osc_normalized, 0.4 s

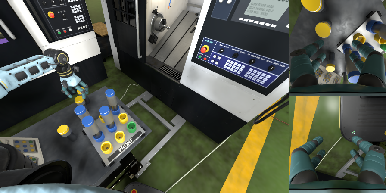R 87 -234 509, 0 0 -100, 0 100 0, 63, tips 19 -40 131, 19 40 131, -19 40 131, -19 -40 131. L 439 510 1025, -3 -2 -100, 21 -98 1, 60, tips 19 38 131, 19 -38 131, -19 -38 131, -19 38 131. Base. Head 17 49. Camera 126 25 1509, 63 19 -75, 30 -96 0

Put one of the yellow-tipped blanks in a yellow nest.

[0.000, 0.000, 0.000, 0.000, 0.000, 0.000, -0.13, 0.000, 0.000, 0.000, 0.000, 0.000, 0.000, 0.000, 0.000, 0.000, 0.000, 0.000, 0.000, 0.060, 0.200, -0.189, 0.004, -0.023, 0.051, -0.08, 0.000, 0.000, 0.000, 0.000, 0.000, 0.000, 0.000, 0.000, 0.000, 0.000, 0.000, 0.000, 0.000, 0.000, 0.000, 0.000, 0.000]
